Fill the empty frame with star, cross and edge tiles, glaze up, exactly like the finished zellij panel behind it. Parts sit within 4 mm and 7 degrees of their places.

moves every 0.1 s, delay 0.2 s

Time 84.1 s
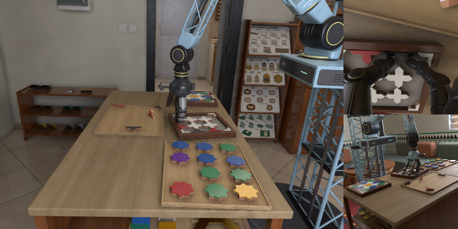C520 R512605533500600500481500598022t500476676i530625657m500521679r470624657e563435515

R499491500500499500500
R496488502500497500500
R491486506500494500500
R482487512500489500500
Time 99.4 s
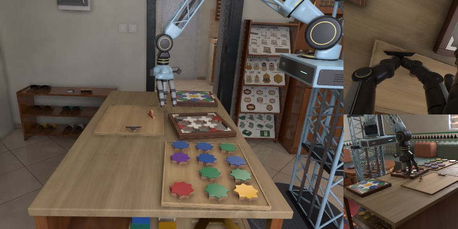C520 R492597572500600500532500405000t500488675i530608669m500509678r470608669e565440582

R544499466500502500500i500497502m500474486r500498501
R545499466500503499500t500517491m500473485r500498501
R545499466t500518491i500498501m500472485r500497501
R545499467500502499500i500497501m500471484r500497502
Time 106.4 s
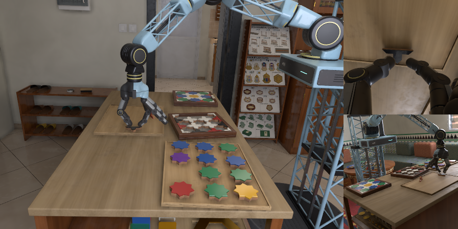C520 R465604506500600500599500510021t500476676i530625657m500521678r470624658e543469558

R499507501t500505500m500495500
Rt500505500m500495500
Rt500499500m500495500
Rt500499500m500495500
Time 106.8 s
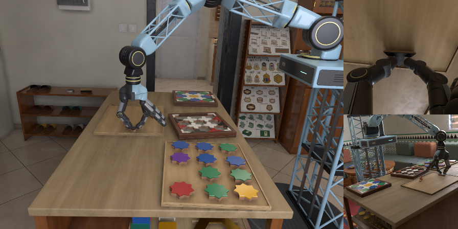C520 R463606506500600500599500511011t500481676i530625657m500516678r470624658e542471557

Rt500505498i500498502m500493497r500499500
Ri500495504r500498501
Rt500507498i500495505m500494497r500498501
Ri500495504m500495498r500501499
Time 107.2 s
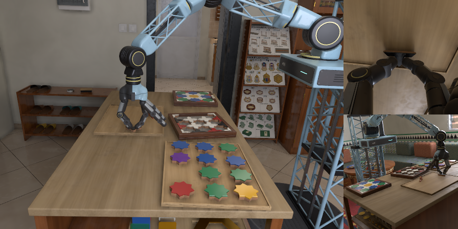C520 R463606506500600500599500511006t500482676i530625657m500511678r470623659e542471557

Rt500504499i500495504m500494497r500502498
Rt500503499m500493497
R500501500t500504499i500496503m500491496r500502498
Ri500496502m500490496
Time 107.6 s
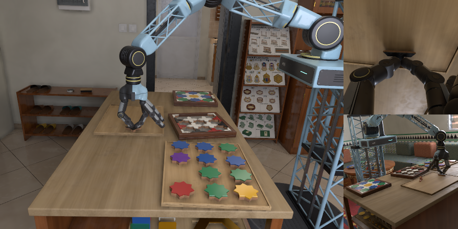C520 R463606507500600500599500511000t500488674i530618662m500509677r470616664e542471557

R500500500t500505498i500496502m500489495r500503497
R500499500t500506498i500498502m500488495r500504497
R500498500t500507497i500498502m500487494r500504497
R500494500t500508497m500487494
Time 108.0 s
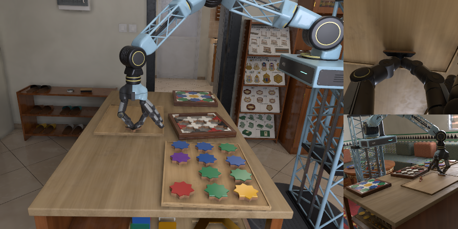C520 R463606507500600500599500511000t500487674i530613666m500509677r470613667e542471558

R501489500t500509496m500486493r500502498
R505485502i500498501m500485492r500501499
R511484506500499500500t500510495i500497502m500484492
R521485513t500511495i500497502m500483491r500502498
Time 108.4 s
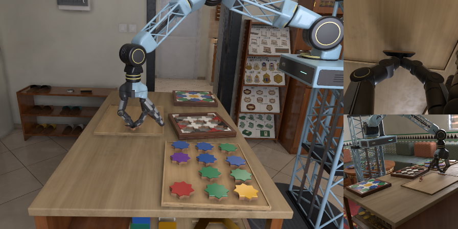C520 R463603506500600500599500511000t500487675i530611668m500508677r470614666e543469558

R531488518500499500500t500512494i500497502m500482490r500502498
R539492523500498500500t500513494m500480490
R544496526
R546498528500499499500t500514493i500497501m500478488r500504497
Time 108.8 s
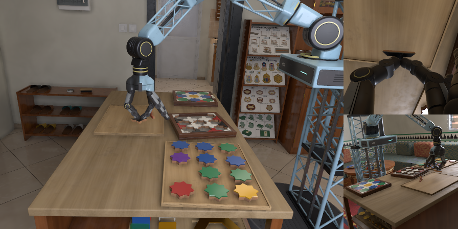C520 R472597511499600500599501512000t500487675i530608670m500508676r470610669e548459563

R546499528500499499500
R546499527500498499500t500516493i500497501m500476487r500504497
R546499527
R546499527500499499500t500517491i500498501m500474485r500503498
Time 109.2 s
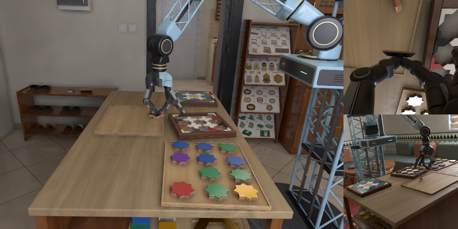C520 R490595522499600500599501514000t500487675i530604671m500508677r470609670e557446571

R547499527500498499500
R547500527t500518491i500497502m500472484r500502498
R546500527t500519490m500471483r500501499
R546501527500499499500
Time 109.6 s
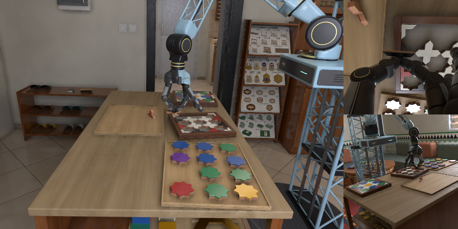C520 R510595534499600500599501516000t500487675i530602672m500508677r470609669e566436577

R545503527500498499500t500520489i500497502m500470481r500503498
R542506524t500521489m500469481r500503498
R536509521500499499500i500497502m500468480
R525513514t500522488i500497501m500467479r500502499
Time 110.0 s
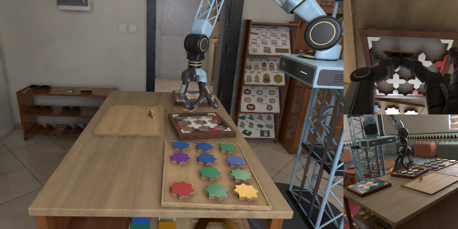C520 R529595545499600500598501518000t500487675i530600674m500508677r470606671e575427581

R516514509500499499500
R507510504
hold
hold
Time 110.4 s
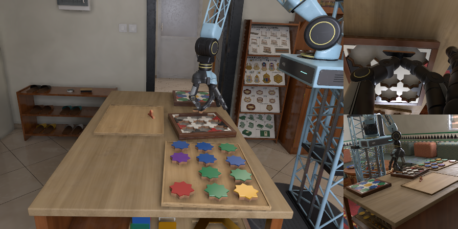C520 R540599552500600499598500520000t500487675i530596676m500508677r470608670e577426582

Ri500499501r500499500
Rt500520489m500470481
R501503499501499500500t500515493i500498501m500477488r500497502
R501505499t500511495m500483491r500494503
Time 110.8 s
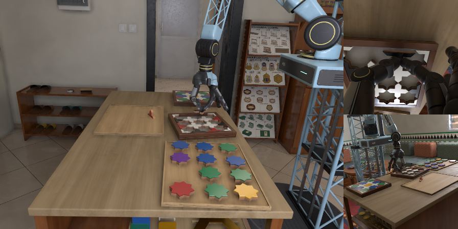C520 R541600552500600500598500520000t500487675i530596676m500508677r470608670e577426582

R501507499500499500500t500508496m500487493
R500508500t500506497m500489495r500497501
R500508500t500505498m500492496r500496502
R500508499t500504498m500493497r500495502
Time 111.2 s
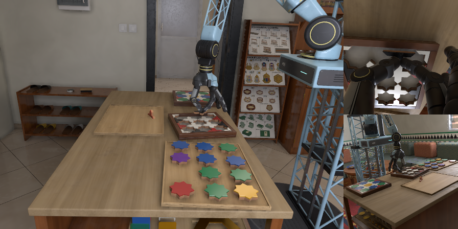C520 R541601552500600500598500521000t500487675i530594677m500508677r470602673e575427581

R501508500i500501499m500494497
R501508501t500503499m500495498r500496501
R500506500m500496498r500498501
Rt500502499
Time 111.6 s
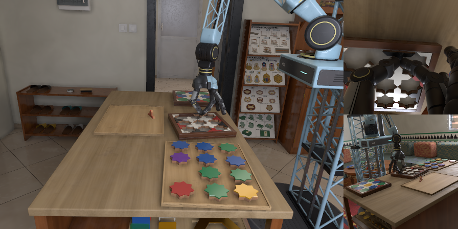C520 R541604552500600500598500521000t500487675i530594677m500508677r470597675e573429580

Ri500501500
Ri500502499m500496498r500501499
Ri500502499r500502499
Rt500499500i500509496m500500499r500509495
Rt500493501i500520489m500507501r500517491
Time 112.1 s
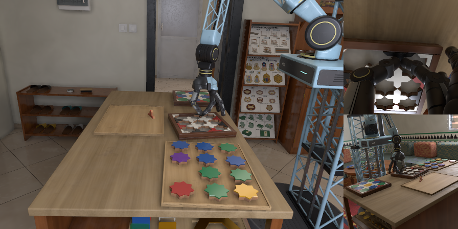C520 R541605552500600500598500521000t500487674i530596676m500509677r470595676e572430579

Rt500490502i500522486m500511502r500522487
Rt500489502i500517488m500511502r500519487
R500501500t500491502i500512491r500512490
Rm500503500
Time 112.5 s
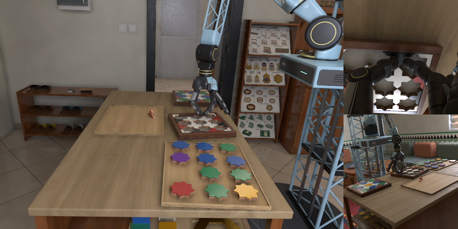C520 R541605552500600500598500521012t500482675i530616664m500517678r470616665e572430579

Rt500499500r500505496
Ri500501499
R500500500
R500499500r500504496
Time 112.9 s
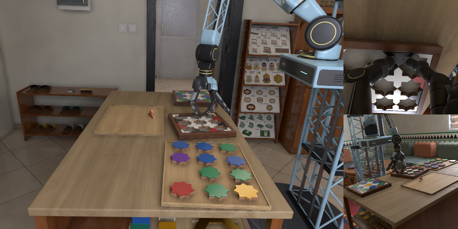C520 R541605552500600500598500521022t500476676i530623658m500521678r470620661e572430579

R500495500
R500492500r500503497
R495487500500503500500r500504496
R488484500500508500500
